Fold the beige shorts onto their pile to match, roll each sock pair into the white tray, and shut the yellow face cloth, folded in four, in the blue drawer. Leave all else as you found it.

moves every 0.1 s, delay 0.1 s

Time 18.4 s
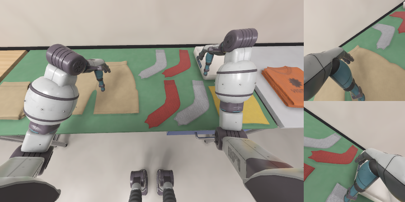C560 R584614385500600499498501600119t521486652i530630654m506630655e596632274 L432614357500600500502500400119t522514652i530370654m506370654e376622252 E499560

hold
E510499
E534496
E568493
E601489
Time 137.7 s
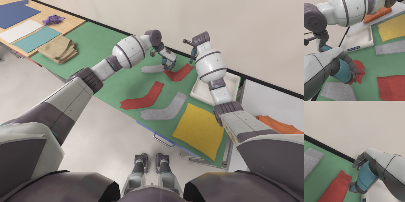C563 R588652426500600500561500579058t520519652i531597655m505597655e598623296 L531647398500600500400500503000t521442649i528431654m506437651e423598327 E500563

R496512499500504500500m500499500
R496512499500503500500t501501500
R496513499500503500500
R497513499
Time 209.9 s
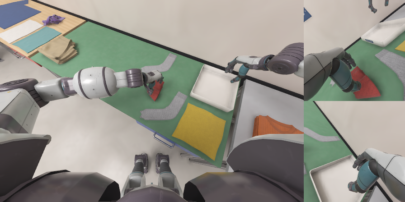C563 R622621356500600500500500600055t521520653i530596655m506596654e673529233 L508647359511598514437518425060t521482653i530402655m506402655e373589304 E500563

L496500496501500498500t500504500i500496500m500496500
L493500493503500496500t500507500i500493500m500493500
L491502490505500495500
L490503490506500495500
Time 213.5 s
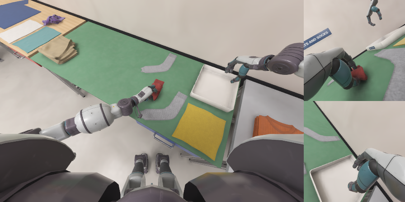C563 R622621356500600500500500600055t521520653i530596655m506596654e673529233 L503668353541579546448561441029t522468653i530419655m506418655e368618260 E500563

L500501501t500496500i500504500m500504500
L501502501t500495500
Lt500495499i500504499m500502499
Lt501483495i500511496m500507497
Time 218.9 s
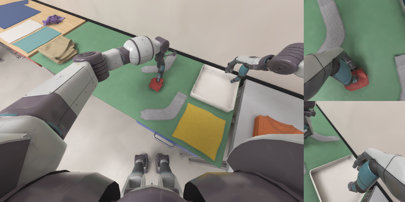C563 R622621356500600500500500600055t521520653i530596655m506596654e673529233 L515665385480565426483424437009t521459654i530430655m506430655e436584337 E500563

L496503503
L495504503500499500500
L496503503
L497501501t500497499i500501500m500500499
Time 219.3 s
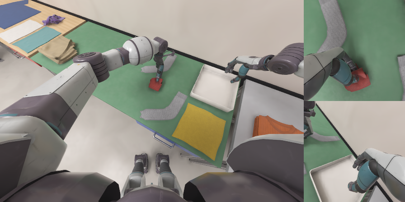C563 R622621356500600500500500600055t521520653i530596655m506596654e673529233 L513666386481564426484423438009t521459654i530430655m506430655e436584336 E500563

L499499499t500498499i500497500m500497500
Lt500499499i500496500m500496500
L500499499t500497500i500498500m500499500
L500498499t500500499i500496500m500497500
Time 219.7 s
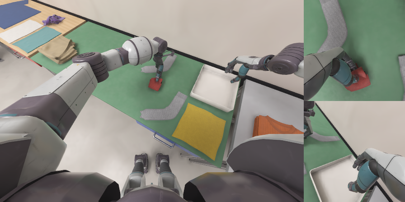C563 R622621356500600500500500600055t521520653i530596655m506596654e673529233 L513666386482564426484423438013t522459653i530427655m506426655e435584336 E500563

L500498499i500498499
L500498499t500504499i500495499m500495499
L500498498t499502500i500499500m500499499
Lt500504501i500496501m500497500
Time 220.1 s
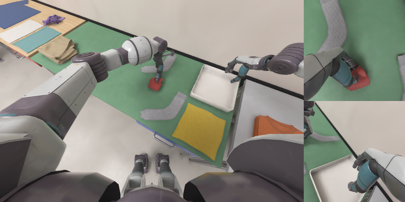C563 R622621356500600500500500600055t521520653i530596655m506596654e673529233 L513665386481564426484423438018t522461653i530423654m506422654e434584336 E500563

L500499499
L500499499t500505500i500495500m500495500
L499498498t500501500i500499500m500499500
Lt500503500i500497500m500497500
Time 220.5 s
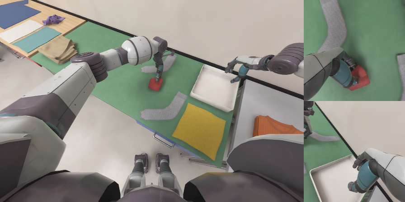C563 R622621356500600500500500600055t521520653i530596655m506596654e673529233 L513665385481564426484423438026t521465653i530419655m506419654e434584336 E500563

L500497501t500501500i500499500m500499500
L504493514t500504500i500496500m500496500
L507488526t500501500i500500499m500499500
L507483523504501499500t500504500i500497500m500497500
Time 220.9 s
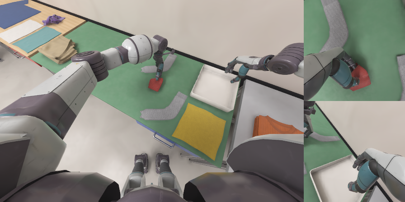C563 R622621356500600500500500600055t521520653i530596655m506596654e674529233 L514662389482564426484423438032t521468653i530416655m506416654e435583337 E500563

L503482512508502498500t500506500i500494500m500494500e489487504
L500479504512503497500t500509500i500490500m500491500
L499477500513504496500t500510500i500490500m500490500
R499499499 L500476499515504495500
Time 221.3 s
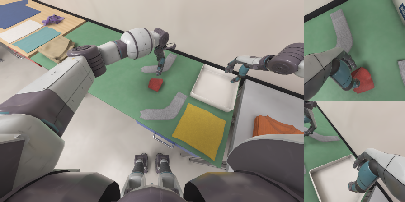C563 R622621356500600500500500600055t521520653i530596655m506596654e673529233 L515655394481574435480432429046t521475653i530408655m506408654e434578339 E500563

L500478499515504495500
L500482498514506494500
L499486498512508494500
L496489500509511494500
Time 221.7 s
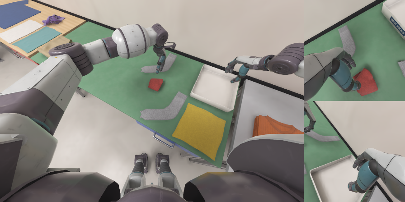C563 R622621356500600500500500600055t521520653i530596655m506596654e673529233 L515647394483587454469451419056t521480653i530404655m506404654e420575337 E500563

L494490502505513494500
L491492504504515494500e482495496
L488493505504515494500
L485492507504516494500
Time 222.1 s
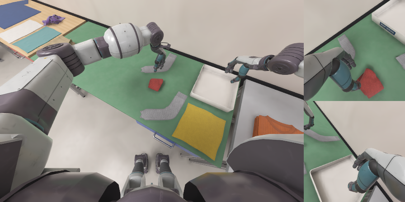C563 R622621356500600500500500600055t521520653i530596655m506596654e673529233 L512643396482592465450461423056t521480653i530404655m506403654e412574335 E500563

L481492508503516494500
L478492510504516494500
L475493512504515494500
L472495513504515494500
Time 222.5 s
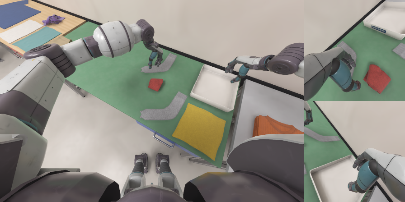C563 R622621356500600500500500600055t521520653i530596655m506596654e673529233 L504640400483595475430471435056t521480653i530404655m506403654e403573332 E500563

L470495514504515494500
L467496515504515494500
L466496516504515494500e482498491
L464497516503515494500
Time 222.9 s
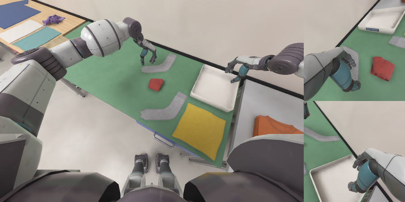C563 R622621356500600500500500600055t521520653i530596655m506596654e673529233 L491638406487598485415481451056t521480653i530404655m506403654e394573328 E500563

L463496517503514495500
L463498517503513495500
L463498517504513495500
L463499516504513496500
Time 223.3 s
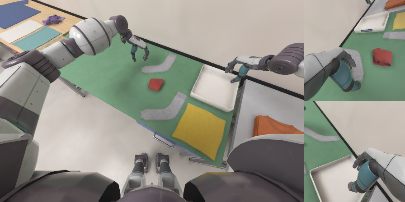C563 R622621356500600500500500600055t521520653i530596655m506596654e673529233 L476636414492599492406490468056t521480653i530404655m506403654e388574324 E500563

L464499516503512496500
L466500515502510497500e498498500
L468500514502509497500e499497501
L471499513503509497500
